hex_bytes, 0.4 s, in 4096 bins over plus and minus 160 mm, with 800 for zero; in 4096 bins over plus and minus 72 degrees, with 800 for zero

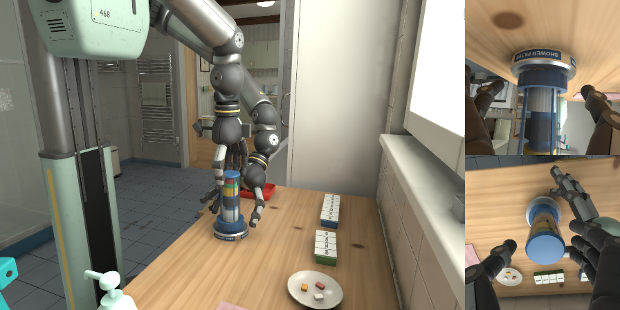R -11 227 662, 0 100 0, 37 0 93, 73, tips 0 -45 145, 23 43 146, 0 46 147, -23 45 146. L 2 339 676, -42 71 -57, 80 0 -60, 105, tips 0 63 146, 23 -92 137, 0 -60 147, -23 -95 135. Base. Camera 385, 0 25 97, 100 0 0

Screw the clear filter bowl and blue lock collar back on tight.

7F880F50B8008008004478007BE7FE80083E7FE8008308038008357FA8877065226B47FC6B31A28007E67F38007BB7C18008008008007EB7E0800800800
